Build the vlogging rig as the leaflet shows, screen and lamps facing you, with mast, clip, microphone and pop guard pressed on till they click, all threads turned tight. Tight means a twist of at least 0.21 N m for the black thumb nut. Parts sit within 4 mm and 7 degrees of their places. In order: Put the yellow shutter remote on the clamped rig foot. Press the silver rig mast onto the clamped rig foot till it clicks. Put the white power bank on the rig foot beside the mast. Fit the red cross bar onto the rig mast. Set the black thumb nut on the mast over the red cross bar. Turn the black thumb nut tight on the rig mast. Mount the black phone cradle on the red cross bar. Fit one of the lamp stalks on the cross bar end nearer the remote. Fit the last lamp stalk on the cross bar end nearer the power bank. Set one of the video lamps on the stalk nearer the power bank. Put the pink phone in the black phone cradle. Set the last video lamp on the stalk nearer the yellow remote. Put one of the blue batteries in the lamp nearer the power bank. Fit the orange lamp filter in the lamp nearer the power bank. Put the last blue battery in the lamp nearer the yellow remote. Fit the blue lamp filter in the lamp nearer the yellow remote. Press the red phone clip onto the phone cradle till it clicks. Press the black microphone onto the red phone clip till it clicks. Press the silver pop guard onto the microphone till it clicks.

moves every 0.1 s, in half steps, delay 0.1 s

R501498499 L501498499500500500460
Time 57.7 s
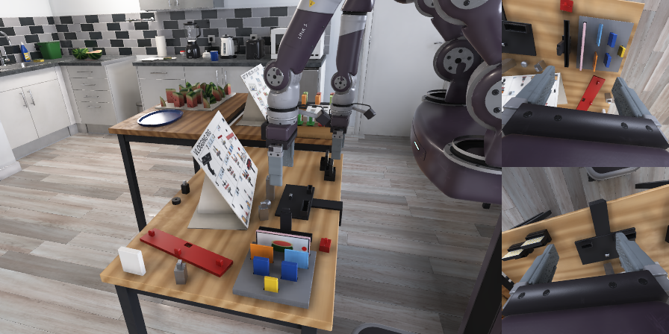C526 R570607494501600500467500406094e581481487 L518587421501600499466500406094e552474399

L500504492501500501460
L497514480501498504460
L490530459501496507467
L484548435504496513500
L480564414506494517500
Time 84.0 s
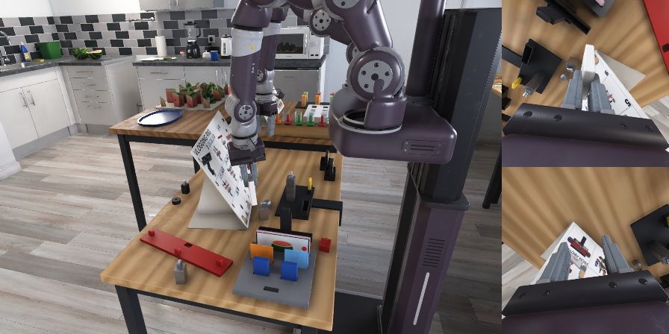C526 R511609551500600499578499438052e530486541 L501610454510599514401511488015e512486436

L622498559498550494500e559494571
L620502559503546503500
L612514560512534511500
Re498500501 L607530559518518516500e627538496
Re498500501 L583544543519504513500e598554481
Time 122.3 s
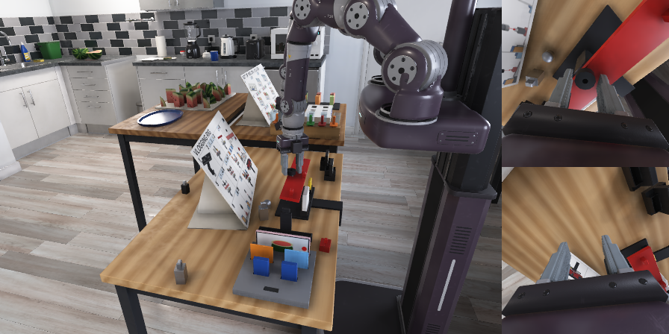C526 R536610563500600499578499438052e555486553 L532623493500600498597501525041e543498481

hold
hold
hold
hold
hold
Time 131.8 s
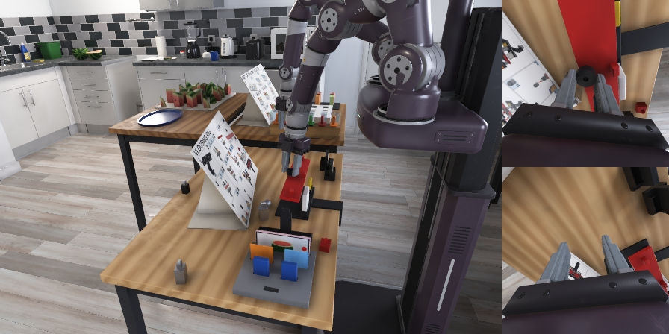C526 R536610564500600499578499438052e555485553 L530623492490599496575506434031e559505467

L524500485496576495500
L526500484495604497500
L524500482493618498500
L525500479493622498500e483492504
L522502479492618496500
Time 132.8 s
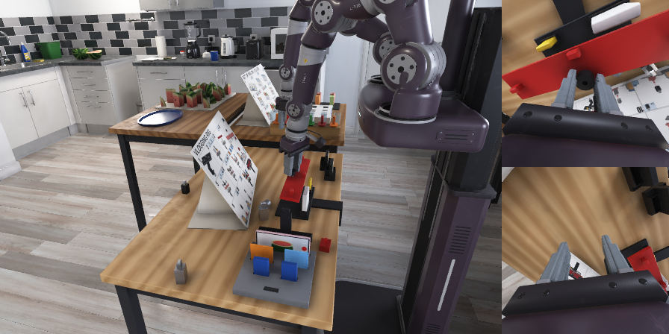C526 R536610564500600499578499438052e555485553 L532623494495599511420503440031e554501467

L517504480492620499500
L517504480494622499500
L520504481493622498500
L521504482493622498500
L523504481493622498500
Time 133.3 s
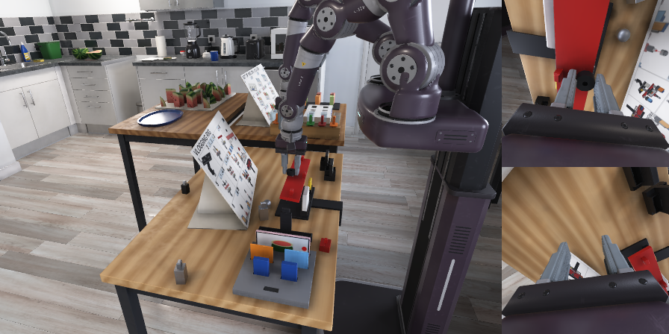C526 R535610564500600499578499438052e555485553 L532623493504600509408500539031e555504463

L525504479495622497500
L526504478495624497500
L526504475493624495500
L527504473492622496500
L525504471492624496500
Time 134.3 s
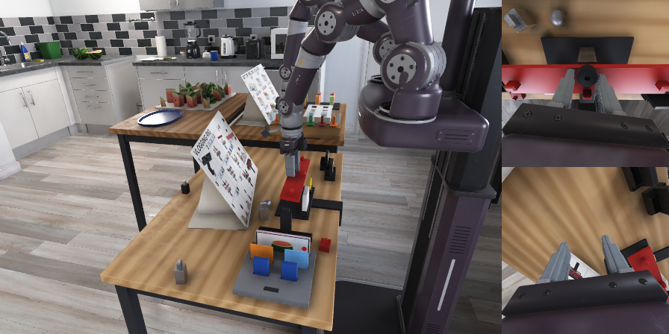C526 R536610563500600499578499438052e555485553 L534623491507600495544501590041e556507465

L501498494497430497500
L498498494499396498500
L494498492499382498500e495498488
L494498487497380500500e500498487
L500498482497382497500
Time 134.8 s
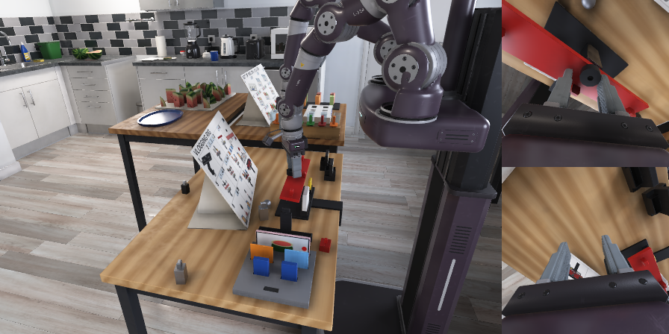C526 R536610564500600499578499438052e555486553 L534623493509600502470500595042e554507464

L507498484497382497500
L512498483497382497500
L511498485497382497500
L510498487497384497500
L509498489499384496500
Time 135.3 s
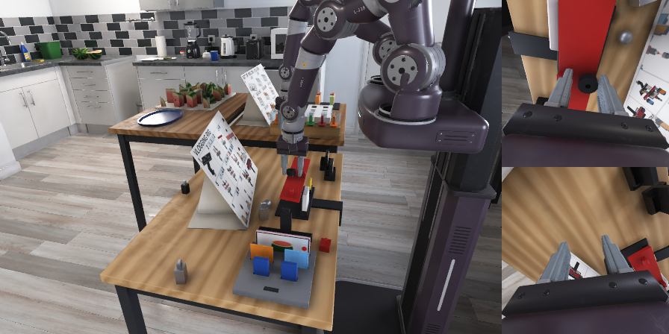C526 R536610563500600499578499438052e555485553 L533623492502600510402501518041e554504463

L506498492499384496500
L504498499500386497500
L502498509502390499500e492494525
L498498517504396499500
L495498525506396501500
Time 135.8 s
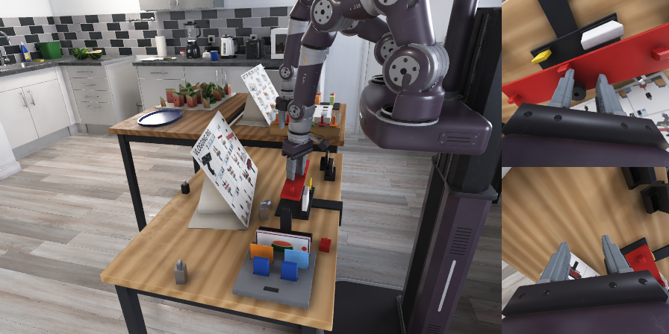C526 R536609562500600500578500438052e555486553 L535623487496600506433501426037e552500467

L488498533504396502500
L485500538505392503500
L481500542508386506500
L496502508499504498500
L494502508500534497500
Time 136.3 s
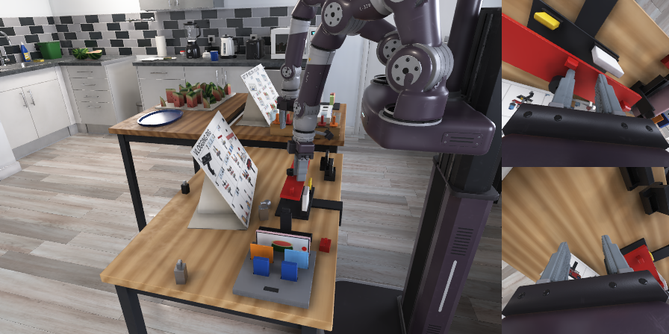C526 R537609562500600500578500438052e555486553 L537623485493600496515497401036e557502467

L494502508502514499497
hold
hold
L495486509
L495476507
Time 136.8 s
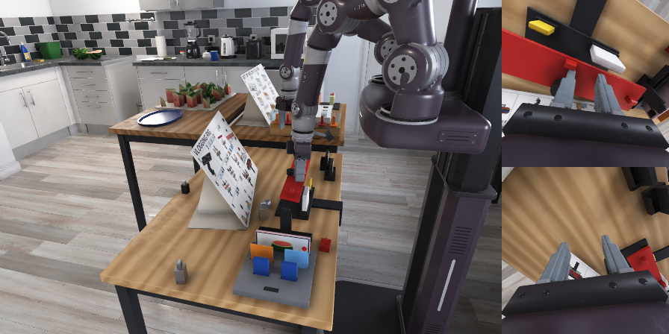C526 R536609563500600499578500438052e555486553 L537624484495600496498495400034e556502468

L495466507
L494470505503500503510
L491476508504492505500
L497490503501478502500
L496496508503456500500
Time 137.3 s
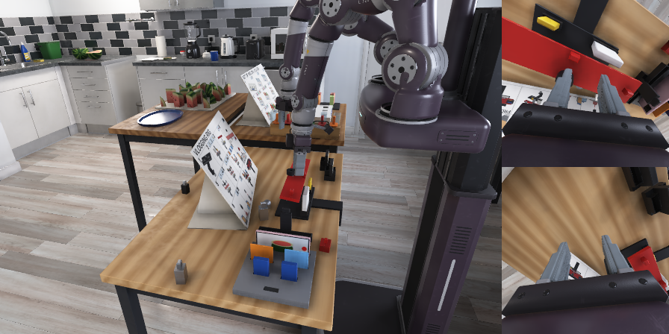C526 R536610563500600499578499438052e555486553 L536618485494600496503496400044e557497466

L495498509503436500500
L493498514504422499500
L492500515504412499500
L490498516504406499500
L492498515503406500500
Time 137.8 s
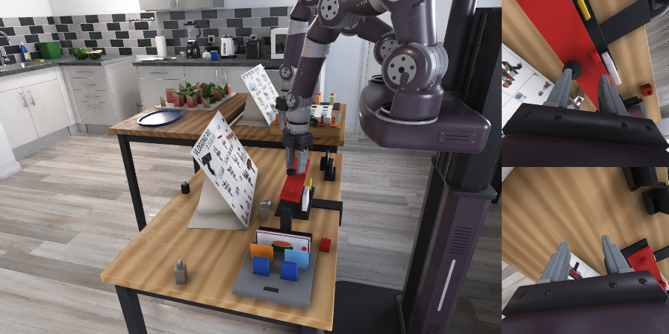C526 R536610563500600499578499438052e555486553 L534618489497600496564499423044e557498466

L493498516503406500500
L493500516504408502500
L490498516504414502500
L493498514503424503500
L495498509501444502500
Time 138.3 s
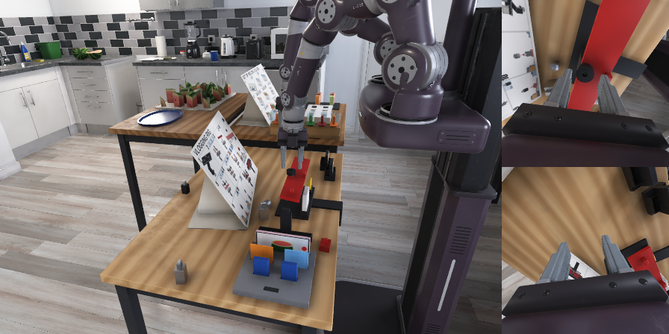C526 R536610563500600499578499438052e555486553 L532618494499600497600501495044e555500468

L498498504501466502500
L500498500501484502500
hold
hold
hold
hold
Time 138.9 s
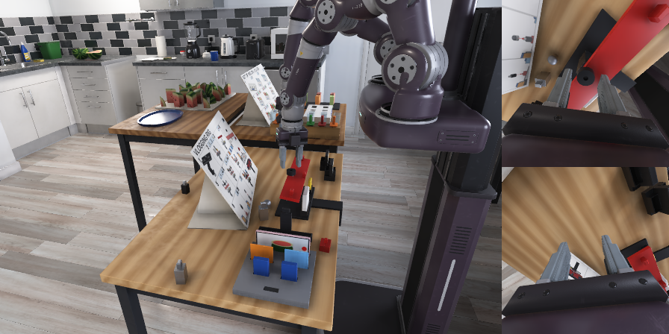C526 R536610563500600499578499438052e555486553 L531618495498600497599502517044e555501468

hold
L502500496
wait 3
L505504493500500497500
L507512489502500496500
L505518491
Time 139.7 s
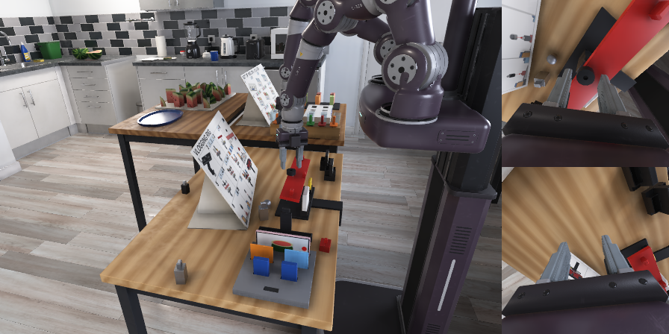C526 R536610563500600499578499438052e555486553 L531619494500600497599501517044e555501468

L503518495502500499496
L502514499
L502510499
L500506497
hold
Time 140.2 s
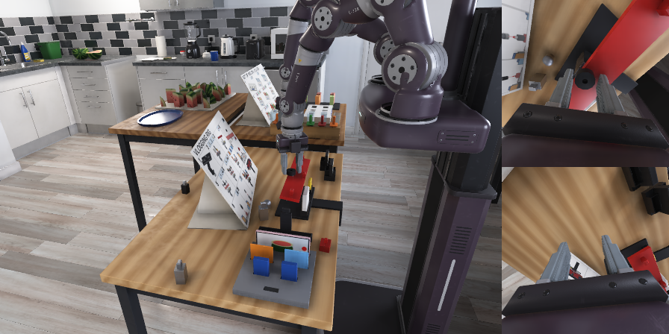C526 R536610563500600499578499438052e555486553 L532623494501600498599499517040e553504469

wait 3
L502498499
hold
hold
L502498499500502500486
L503498497500512500500
L503500497500552500500
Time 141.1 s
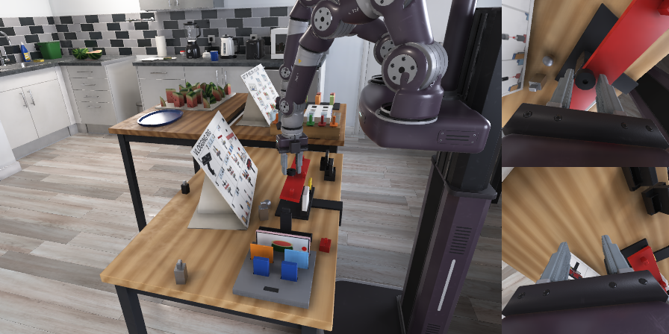C526 R536610563500600499578499438052e555486553 L532623494501600498599499515031e553504469

Re500498500 L503500497500594500500e505504496
L503500497501616502500
L503500497501620502500
L503500497498620501500
L503500497498622501500
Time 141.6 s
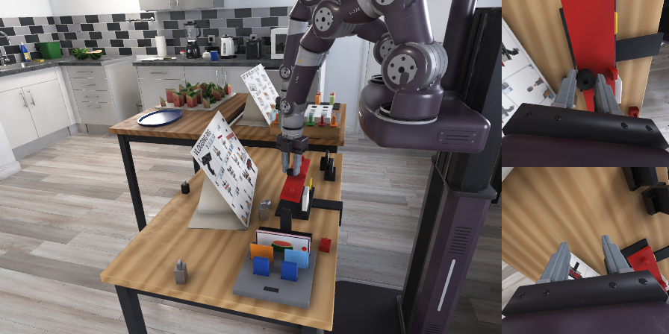C526 R536610563500600499578499438052e555486553 L531623494500600499574500433031e554504468

L503500497498620501500
L503500497500620500500
L503500497500620500500
L503500497498622501500
L503500497498620501500
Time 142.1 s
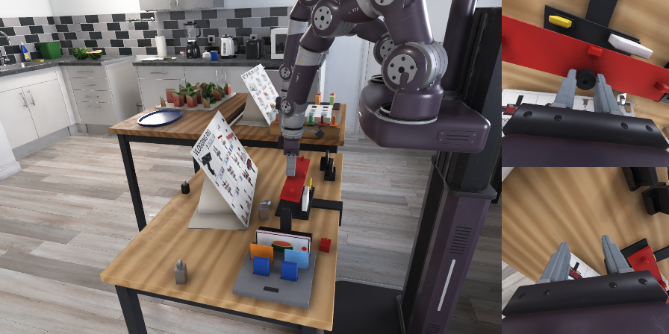C526 R536610563500600499578499438052e555486553 L531623494499600500474500403031e553504469

L505500496498620501500e500502497
L503500495498620501500
L503500495498620501500
L503500495498620501500
L503500495498622501500
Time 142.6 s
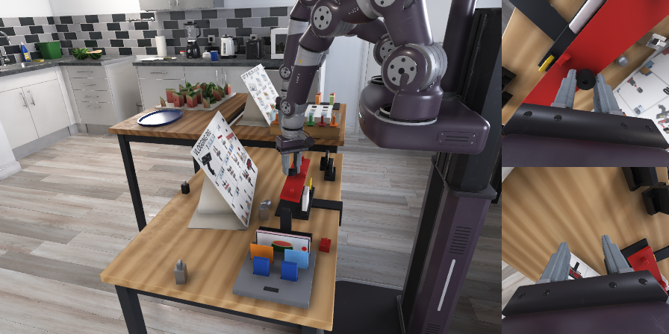C526 R536609563500600499578499438052e555486553 L532623494500600502402500479031e553504469

L502500496500622503500
L502500496500620503500
L502500496500620503500
Re498502501 L502500496500620503500e505506496
L502500496500620503500
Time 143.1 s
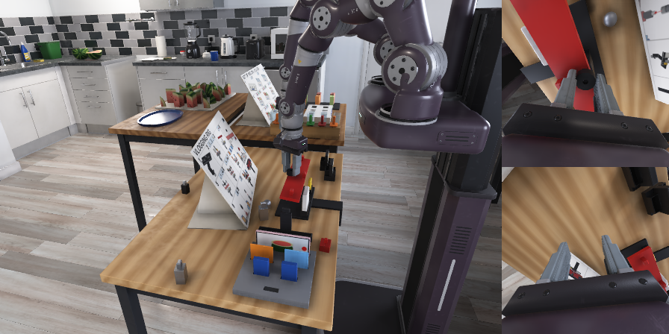C526 R536610563500600499578499438052e555486553 L532623494502600501437500578031e552504469

L502500496500620503500
L502500496501620502500
L502500496501612502500
L502500496501574502500
L502500496500530500510
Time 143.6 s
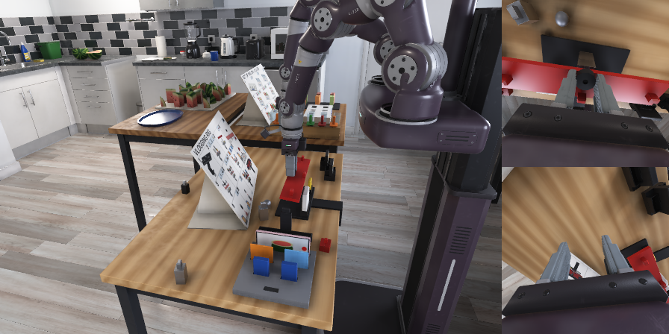C526 R536610563500600499578499438052e555486553 L532623494502600500535500594031e553505468

L502500496500506500509
L502500496500490500500
L500498500500450500500
L500496500502410499500
L502496499503390500500
